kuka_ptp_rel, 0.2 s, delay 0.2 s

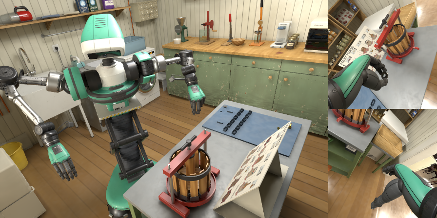R joints 24 116 -48 135 -119 20 -141, 367 -346 137, 0 -1 -100, 96 26 0, 96, tips 15 -12 123, 21 105 125, 4 106 125, -12 107 122, -28 104 102. L joints 109 95 -97 130 77 -62 25, 428 319 250, 0 1 -100, -98 21 1, 17, tips 14 -29 124, 24 -61 125, 6 -61 125, -10 -43 56, -22 -42 51. Torso joints 259. Base. Camera 1194 -177 808, -80 33 -50, 44 89 -10

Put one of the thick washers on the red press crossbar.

R: PTP_REL {A1 0.06, A2 -0.10, A3 -0.18, A4 0.00, A5 -0.29, A6 0.02, A7 0.16}
L: PTP_REL {A1 3.03, A2 -11.65, A3 -2.25, A4 -5.96, A5 -1.18, A6 -1.44, A7 7.36}
L: GRIP(2.4)
L: SET_index({index_x -0.4, index_y 0.8, index_z -1.0})
